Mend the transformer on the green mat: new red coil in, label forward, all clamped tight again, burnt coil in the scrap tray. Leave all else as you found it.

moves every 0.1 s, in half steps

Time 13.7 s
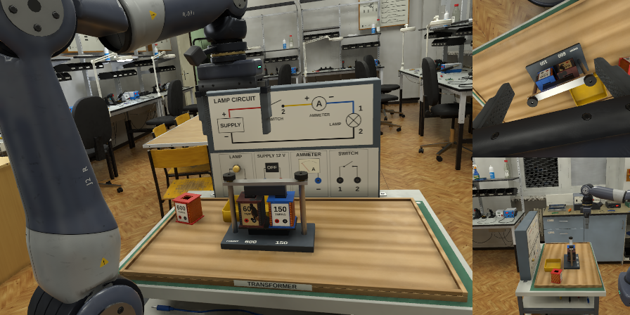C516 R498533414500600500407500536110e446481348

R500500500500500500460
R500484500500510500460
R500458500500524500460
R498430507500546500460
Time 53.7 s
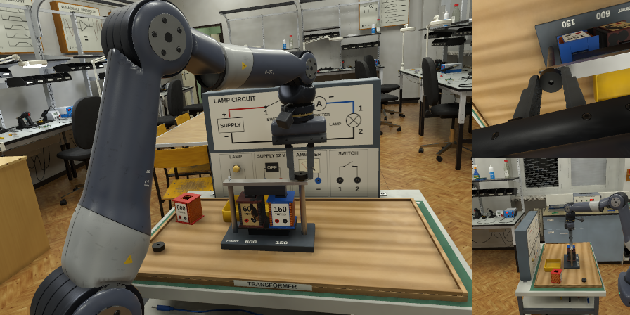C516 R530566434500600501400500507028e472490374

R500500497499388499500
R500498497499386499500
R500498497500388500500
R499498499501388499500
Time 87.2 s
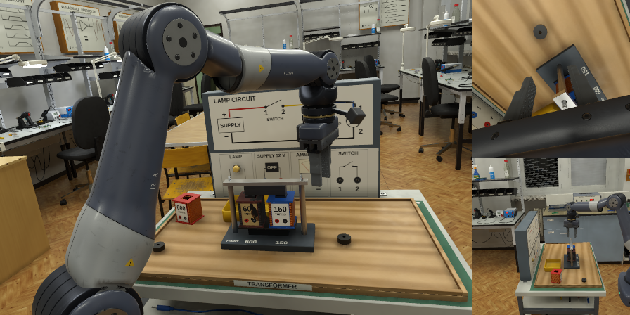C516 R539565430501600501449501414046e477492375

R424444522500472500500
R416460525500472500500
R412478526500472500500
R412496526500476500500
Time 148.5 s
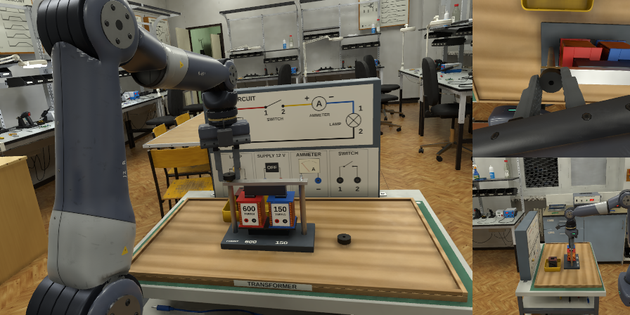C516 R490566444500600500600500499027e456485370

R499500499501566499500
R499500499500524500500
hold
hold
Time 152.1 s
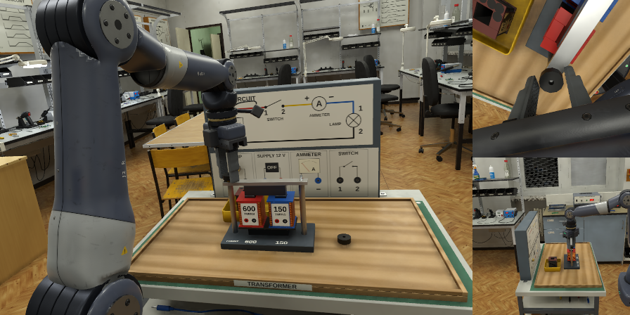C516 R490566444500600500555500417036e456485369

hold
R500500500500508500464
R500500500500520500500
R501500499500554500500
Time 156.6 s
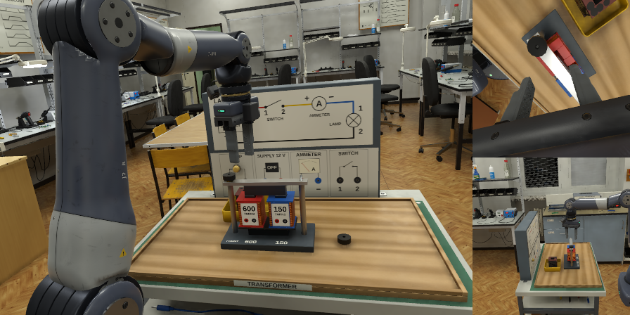C516 R501552441500600501555499584050e457485368

R594472471500468500500
R598486470500448500500
R600500471500430500500
R597514471499420499500
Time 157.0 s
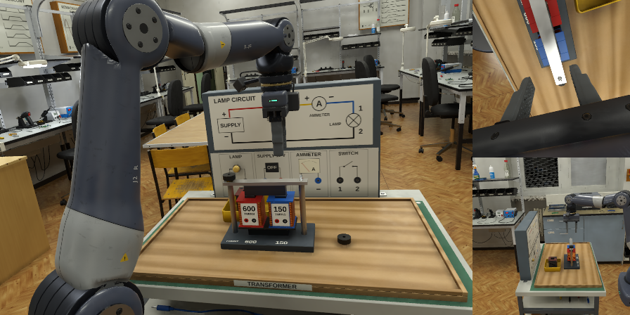C516 R523550435499600501515499599050e465487370

R593530473499412499500
R588544474500408500500
R580560476501406499500
R567572480501406499500
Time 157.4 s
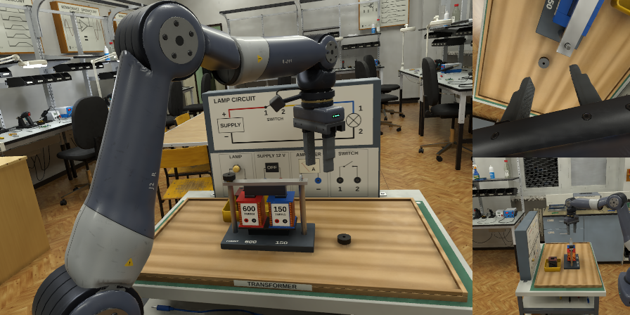C516 R541561429500600501449499586050e476491374

R553582483499408499500
R543592487499410499500
R530596491501416499500
R520596492501424499500
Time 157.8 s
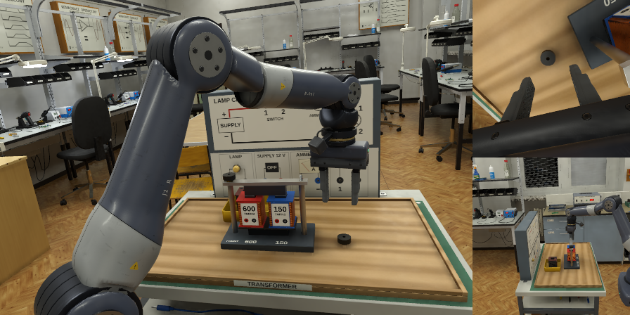C516 R550582427500600501408499538050e485496377

R511586495501436499500
R504566499500454500500
R501540499500474500500
R499516499
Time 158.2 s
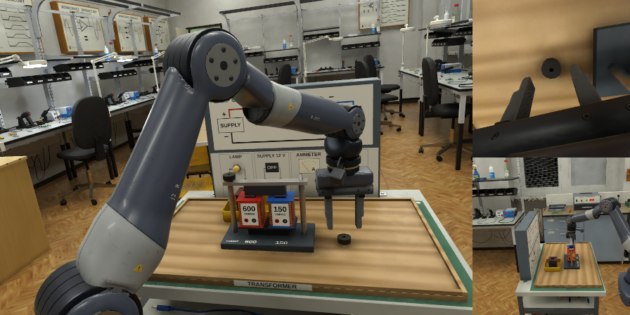C516 R551594427499600501400499509050e490500380

hold
hold
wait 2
R500518500500500500496
R501538499
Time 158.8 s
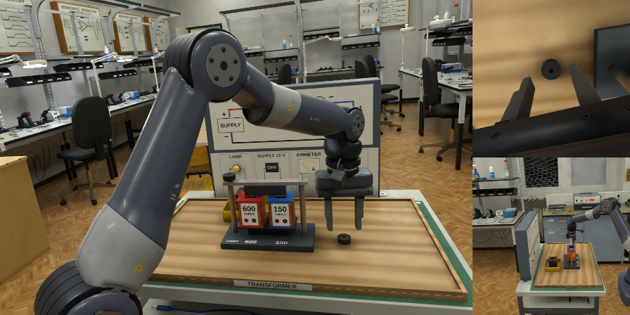C516 R551596427500600501400500510046e490501380

R499542499
R499530499500500497500
R499516499
hold
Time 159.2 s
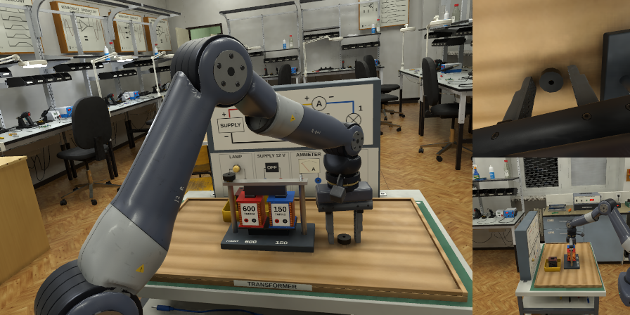C516 R551603427500600500400500509046e492502382

hold
hold
R499498499500500500460
R499498499500500500460
R499498499500500500460
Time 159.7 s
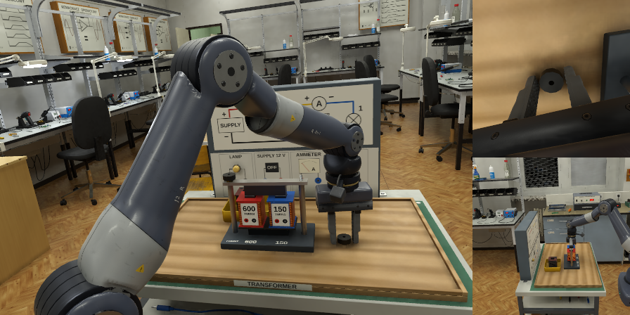C516 R551603427500600500400500509031e492502382

R500500500500500500464
hold
hold
R499492499500492500500
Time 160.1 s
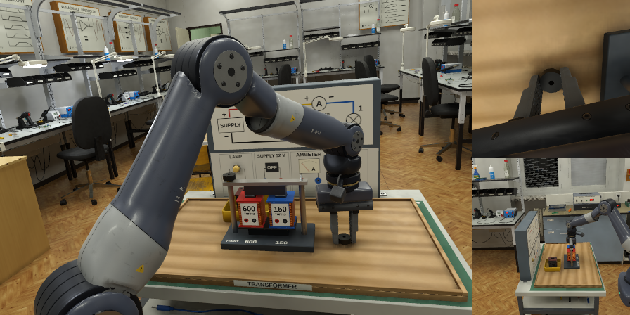C516 R551603427500600500400500509027e492503382

R499478499500478500500
R499462499500452500500
R497450500500424500500
R496448498500408500500
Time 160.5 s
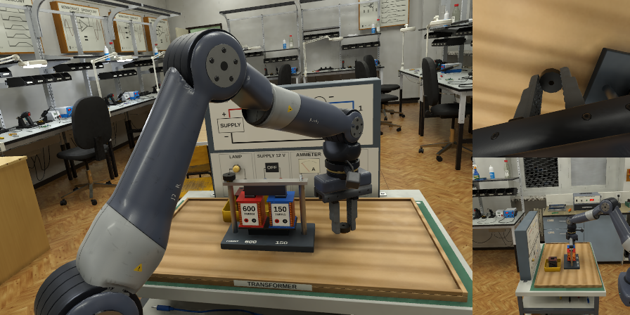C516 R551594427501600500406501466027e490500380

R494448500500400500500
R496452501500398500500
R493454501500398500500
R490454501500398500500
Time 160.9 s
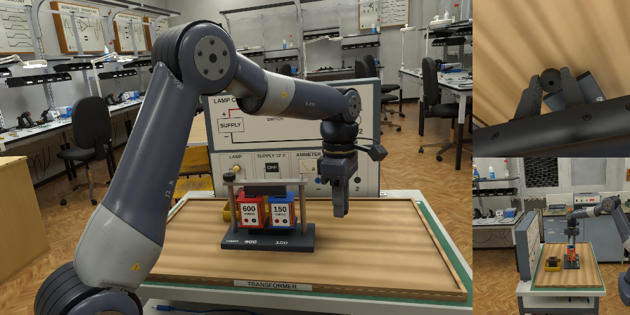C516 R550584427500600501455501411027e486498378

R489452503500396500500
R489452503500396500500
R487448504500396500500
R479440507500412500500
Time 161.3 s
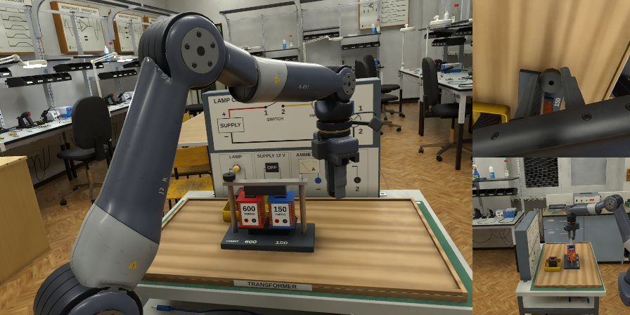C516 R547573428500600501530501405027e483495376

R469428511500438500500
R456420514500464500500
R443426518
R442454520
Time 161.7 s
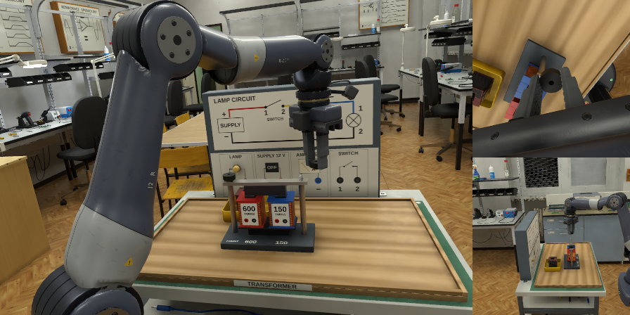C516 R537558432501600501551500414027e475491374

R449488519
R464516512
R483530505
R494526500500498500500
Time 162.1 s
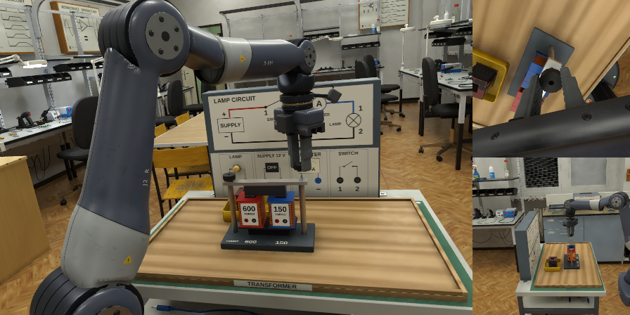C516 R530561434500600501551500414027e472490374

R499512499
hold
hold
R500502500
R500506500
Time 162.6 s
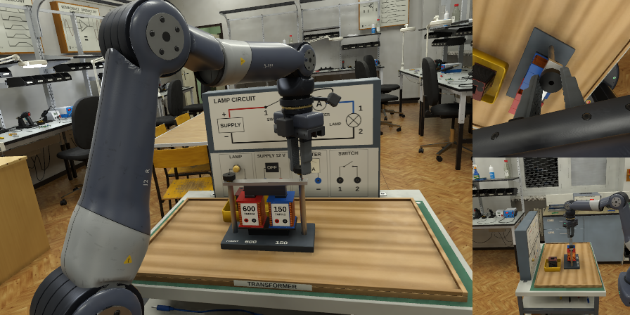C516 R530562434500600501551500414027e472490374

R500510500
R500510497
R500512497
R499510499
